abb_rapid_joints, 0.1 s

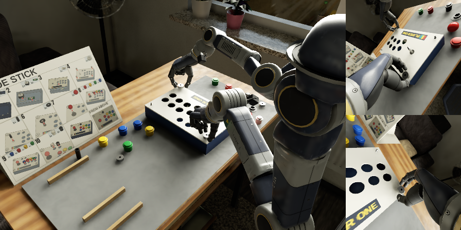R joints -25 49 55 55 -10 -66 -53, 621 -133 82, 0 -1 -100, 87 50 0, 29, tips 15 25 124, 24 68 125, 6 69 126, -10 40 64, -21 39 58. L joints -13 -4 -16 112 -3 -73 4, 358 34 82, -1 0 -100, -91 41 1, 28, tips 15 -25 124, 24 -68 126, 6 -69 125, -10 -41 65, -22 -39 58. Torso joints 684. Base. Camera -35 630 715, 53 -58 -62, -73 -68 2
T_ROB_R: MoveAbsJ [-25.2,49.3,54.5,55.4,-10.3,-66.2,-52.8], vmax, fine, tool0;
T_ROB_R: g_MoveTo 28.6;
T_ROB_R: Set_thumb [14.9,25.3,124.3];
T_ROB_R: Set_index [24.0,68.4,125.3];
T_ROB_R: Set_middle [6.3,69.4,125.5];
T_ROB_R: Set_ring [-10.0,39.9,64.3];
T_ROB_R: Set_little [-21.1,39.3,58.2];
T_ROB_L: MoveAbsJ [-12.6,-3.9,-15.6,112.2,-2.7,-73.1,4.2], vmax, fine, tool0;
T_ROB_L: g_MoveTo 28.3;
T_ROB_L: Set_thumb [15.2,-25.2,124.3];
T_ROB_L: Set_index [23.6,-68.2,125.6];
T_ROB_L: Set_middle [6.1,-68.8,125.0];
T_ROB_L: Set_ring [-10.3,-40.6,64.5];
T_ROB_L: Set_little [-21.6,-39.3,58.0];
Set_torso [683.7];
Set_base [0.0,0.0,0.0];

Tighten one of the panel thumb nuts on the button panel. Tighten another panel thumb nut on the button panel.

T_ROB_R: MoveAbsJ [-14.8,54.9,51.0,41.5,-4.3,-74.7,-75.7], vmax, fine, tool0;
T_ROB_R: g_MoveTo 20.4;
T_ROB_R: Set_thumb [14.9,29.8,124.3];
T_ROB_R: Set_index [24.0,63.7,125.2];
T_ROB_R: Set_middle [6.3,64.4,125.5];
T_ROB_R: Set_ring [-10.0,40.0,65.8];
T_ROB_R: Set_little [-20.8,39.1,59.6];
T_ROB_L: MoveAbsJ [-15.9,-1.5,-23.3,110.0,-21.7,-80.2,36.4], vmax, fine, tool0;
T_ROB_L: g_MoveTo 20.0;
T_ROB_L: Set_thumb [15.2,-29.7,124.3];
T_ROB_L: Set_index [23.6,-62.3,125.6];
T_ROB_L: Set_middle [6.1,-64.9,125.0];
T_ROB_L: Set_ring [-10.4,-40.4,66.2];
T_ROB_L: Set_little [-21.0,-39.4,59.3];
Set_base [-0.2,0.0,0.0];
